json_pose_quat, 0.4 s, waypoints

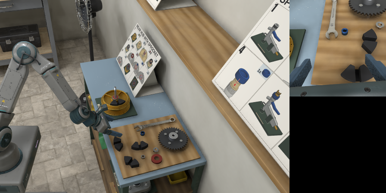R 570 156 929, 69 29 -67, 39 -92 0, 105. Base. Camera 639 -905 2067, 5 75 -66, 100 -3 4
{"arm": {"position": [0.570, 0.156, 0.929], "rotation": [0.083, -0.894, -0.183, -0.400], "gripper": 0.105}, "base": [0.000, 0.000, 0.000]}

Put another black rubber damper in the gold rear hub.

{"arm": {"position": [0.572, 0.111, 0.901], "rotation": [0.065, -0.902, -0.144, -0.402]}}
